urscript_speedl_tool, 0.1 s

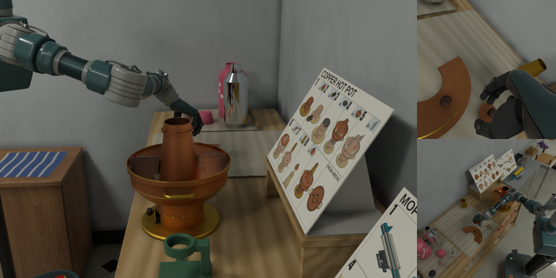R -84 516 1492, -1 100 0, 97 1 25, 32, tips 14 23 124, 23 71 126, 6 70 125, -10 40 66, -22 39 59. Base. Camera 623, 0 34 94, 100 1 0

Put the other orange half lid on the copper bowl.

speedl(in_tool([0.086, 0.026, 0.040, 0.00, 0.00, 0.00]), a=5)
rq_move(168)
set_thumb([0.000, 0.000, 0.000])
set_index([0.000, 0.000, 0.000])
set_middle([0.000, 0.000, 0.000])
set_ring([0.000, 0.000, 0.000])
set_little([0.000, 0.000, 0.000])
set_base([0.000, 0.000, 0.00])
